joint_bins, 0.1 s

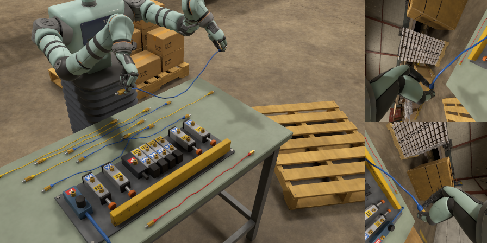R joints 81 28 -20 72 70 -143 64, 616 -230 413, -1 -45 -89, 100 -1 0, 3, tips 13 29 104, 14 50 105, 5 38 52. L joints 81 30 -24 72 73 -141 65, 617 226 412, 0 45 -89, -100 0 0, 3, tips 14 -29 103, 13 -51 105, 5 -38 53. Torso joints 352. Base. Camera 1430 -713 1036, -57 52 -63, 66 75 2

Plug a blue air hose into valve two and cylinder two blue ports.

128 128 128 128 128 128 128 0 128 126 129 128 130 129 128 128 128 128 128 128 128 128 128 128 0 128 128 128 128 128 128 128 128 128 128 128 128 128
